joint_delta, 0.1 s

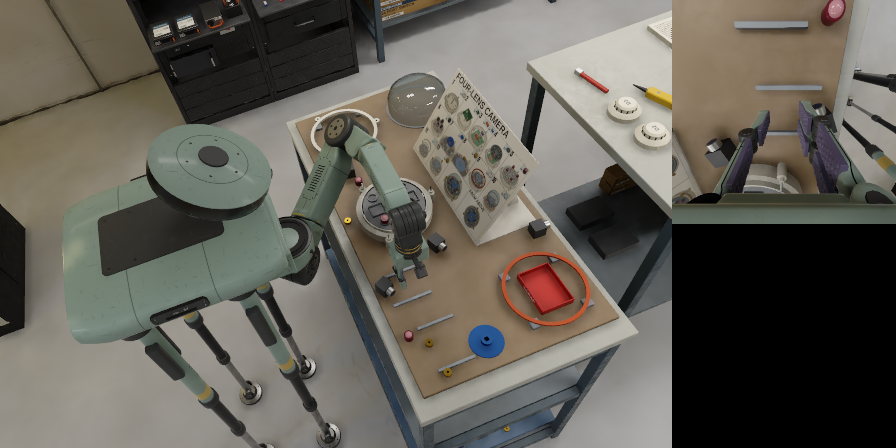R joints -46 112 62 131 55 95 -2, 493 -141 91, 0 1 -100, -100 0 0, 36. Torso joints 597. Base. Camera 236 -816 1312, 9 60 -80, 93 -33 -14

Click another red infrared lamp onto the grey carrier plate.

R610492512497512497399499 B500500500
